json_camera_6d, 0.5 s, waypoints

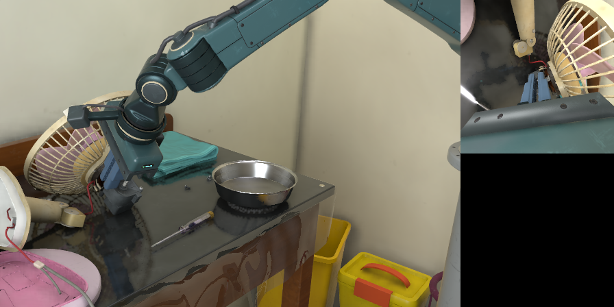R -185 38 881, -43 61 67, -44 -79 43, 6. Camera 426, 4 -94 -35
{"arm": {"position": [-0.185, 0.038, 0.881], "rotation": [-0.784, 0.109, -0.611, -0.443, -0.788, 0.428], "gripper": 0.006}}

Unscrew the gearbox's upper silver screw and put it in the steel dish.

{"arm": {"position": [-0.185, 0.036, 0.882], "rotation": [-0.858, -0.055, -0.511, -0.273, -0.793, 0.545], "gripper": 0.007}}
